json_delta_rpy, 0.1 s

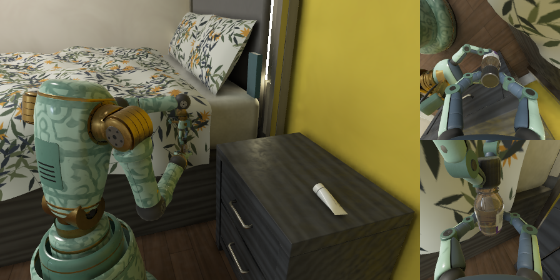R 526 -44 589, 90 39 -20, 39 -92 0, 24, tips 0 -18 96, 0 17 96. L 527 -42 641, -1 0 -100, 100 8 -1, 16, tips 0 14 95, 0 -13 95. Camera -406 -654 1180, 80 42 -44, 46 -89 0

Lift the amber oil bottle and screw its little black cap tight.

{"right": {"grip": 0.19, "thumb": {"thumb_x": 0.0, "thumb_y": -11.2, "thumb_z": 3.0}, "index": {"index_x": 0.0, "index_y": 14.0, "index_z": 5.1}}, "left": {"grip": 0.02}}
